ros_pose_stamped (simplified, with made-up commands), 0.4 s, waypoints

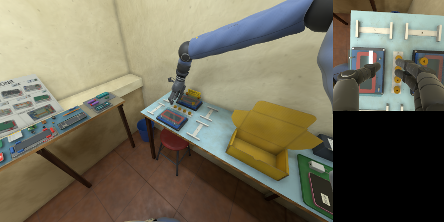R 825 32 109, 10 17 -98, 85 -52 0, 37, tips 0 -32 177, 15 27 178, -15 28 178. Base. Camera 141 7 581, 76 10 -64, 12 -99 0
pose: {position: {x: 0.8248, y: 0.0321, z: 0.1089}, orientation: {x: -0.868, y: -0.487, z: -0.086, w: 0.047}}
gripper: {position: 0.0372}
thumb: {thumb_x: 0.0000, thumb_y: -0.0322, thumb_z: 0.1768}
index: {index_x: 0.0152, index_y: 0.0272, index_z: 0.1783}
middle: {middle_x: -0.0152, middle_y: 0.0278, middle_z: 0.1781}
base: {forward: 0.0000, left: 0.0000, turn_left: 0.000}

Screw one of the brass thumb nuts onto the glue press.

pose: {position: {x: 0.8615, y: 0.0292, z: 0.0976}, orientation: {x: -0.880, y: -0.475, z: -0.013, w: 0.009}}
gripper: {position: 0.0346}
thumb: {thumb_x: 0.0000, thumb_y: -0.0292, thumb_z: 0.1769}
index: {index_x: 0.0152, index_y: 0.0276, index_z: 0.1785}
middle: {middle_x: -0.0152, middle_y: 0.0277, middle_z: 0.1783}
